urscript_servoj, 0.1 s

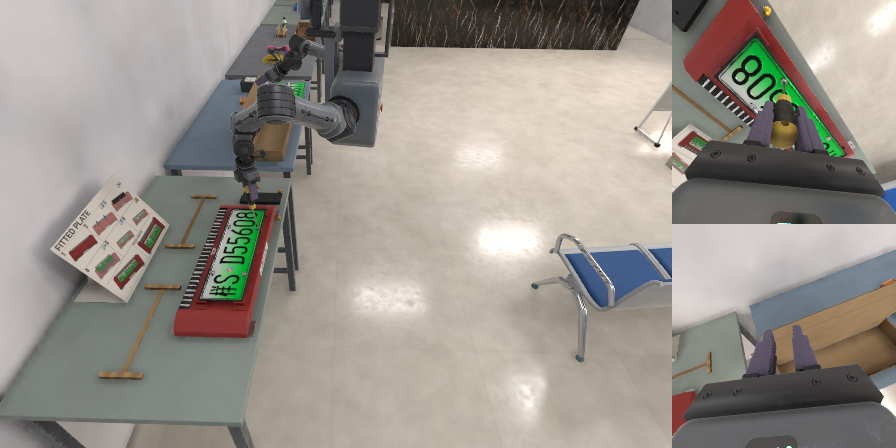R joints 64 73 -42 136 -83 -40 -34, 515 -342 406, 84 -10 -53, -11 -99 0, 26. L joints -28 128 16 132 -55 13 -160, 353 346 242, 0 -1 -100, -75 66 0, 31. Torso joints 507. Base. Camera -137 1442 1100, 11 -75 -66, -99 -16 1
servoj([1.1226, 1.2688, -0.7316, 2.3688, -1.4487, -0.7042, -0.5946]) # right
rq_move(185) # right
servoj([-0.4958, 2.2274, 0.2740, 2.3073, -0.9562, 0.2237, -2.7982]) # left
rq_move(171) # left
set_torso([0.507])
set_base([0.000, 0.000, 0.0000])

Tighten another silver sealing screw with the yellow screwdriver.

servoj([-0.4884, 2.2285, 0.2761, 2.3086, -0.9618, 0.2313, -2.7787]) # left
rq_move(196) # left
